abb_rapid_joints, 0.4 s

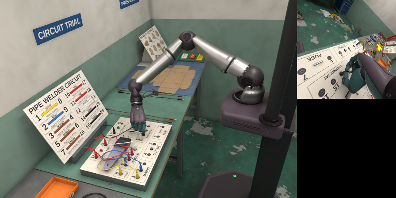R joints 5 67 47 76 -7 57 -100, 492 287 844, 0 0 -100, -59 81 0, 0, tips 18 36 106, 20 53 108, 7 45 64, -10 43 57, -22 42 51. Torso joints 683. Base. Camera -59 1083 1591, 46 -73 -50, -86 -50 -7
MoveAbsJ [5.1,67.1,46.6,76.3,-7.4,56.6,-99.9], vmax, fine, tool0;
g_MoveTo 0.0;
Set_thumb [18.3,35.7,105.7];
Set_index [19.7,52.8,107.7];
Set_middle [6.6,44.6,64.0];
Set_ring [-10.0,43.2,56.8];
Set_little [-22.3,41.9,51.3];
Set_torso [682.9];
Set_base [0.0,0.0,0.0];

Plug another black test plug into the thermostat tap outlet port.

MoveAbsJ [5.2,66.9,46.6,76.6,-7.4,56.5,-99.8], vmax, fine, tool0;
g_MoveTo 12.8;
Set_thumb [17.4,26.9,107.3];
Set_index [17.5,65.6,107.9];
Set_middle [5.7,44.3,77.4];
Set_ring [-10.0,40.1,65.7];
Set_little [-21.3,39.9,56.3];
Set_base [0.1,-0.1,0.0];
